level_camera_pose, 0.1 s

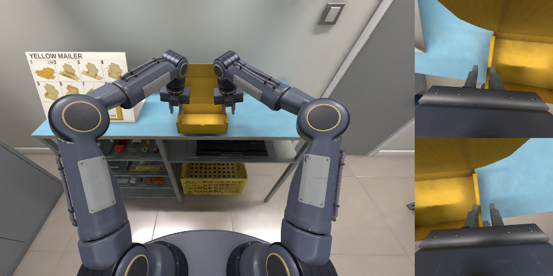R 93 452 549, 14 98 16, 99 -14 -1, 26. L -136 451 551, -14 98 16, 99 14 0, 26. Base. Head 0 49. Camera 534, 0 75 66, 100 0 0
R523613387514598516599486499026 L466613388486598516599514500026 B500500500 E500500

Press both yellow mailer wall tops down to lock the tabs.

R523616387514598516599486499026 L466616388
